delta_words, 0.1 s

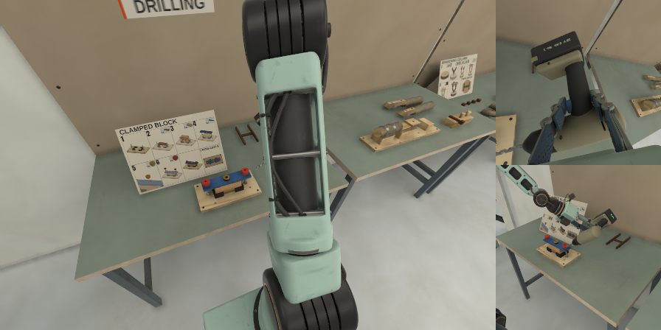R 157 521 713, 19 66 73, 78 -55 29, 53. Base. Head -21 46. Camera 778, 0 72 69, 100 0 0

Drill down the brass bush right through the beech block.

R left 33 up 28 near 11 tipaway 6 ccw 2 tipright 6 close 28 B500500500
